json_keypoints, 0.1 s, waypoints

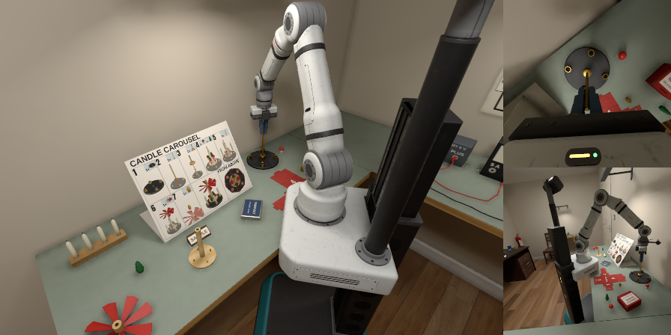R 306 -424 164, 0 0 -100, -91 -42 0, 7. Base. Camera 156 649 725, 15 -80 -58, -98 -18 -1
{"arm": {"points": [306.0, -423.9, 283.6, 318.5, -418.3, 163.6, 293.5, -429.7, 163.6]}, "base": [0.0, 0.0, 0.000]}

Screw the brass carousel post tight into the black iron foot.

{"arm": {"points": [308.4, -426.4, 283.3, 318.1, -429.5, 163.3, 298.6, -423.4, 163.3]}, "base": [1.2, 0.0, 0.000]}
